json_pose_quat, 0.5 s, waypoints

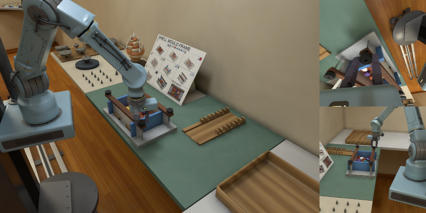R 433 -264 125, 0 1 -100, -100 6 0, 31. Base. Camera 265 -961 657, 29 78 -55, 94 -35 0
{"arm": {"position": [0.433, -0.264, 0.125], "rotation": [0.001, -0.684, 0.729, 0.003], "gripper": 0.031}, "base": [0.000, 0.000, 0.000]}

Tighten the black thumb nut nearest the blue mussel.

{"arm": {"position": [0.434, -0.263, 0.125], "rotation": [-0.001, -0.647, 0.763, 0.002], "gripper": 0.000}}
